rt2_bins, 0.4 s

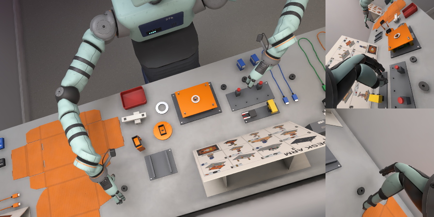R 716 -350 102, -1 0 -100, 98 18 -1, 81, tips 13 -10 103, 17 86 105, 3 88 106. L 475 275 134, 0 0 -100, -55 84 0, 17, tips 12 -25 104, 20 -54 106, 5 -54 106. Base. Camera 854 -46 1124, -36 -5 -93, 26 95 -15

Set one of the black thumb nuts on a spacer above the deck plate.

0 127 128 96 129 126 128 64 128 140 128 128 117 129 128 116 128 128 128 128 128 128 128 202 128 128 128 128 128 128 128 128 128 128 128 128
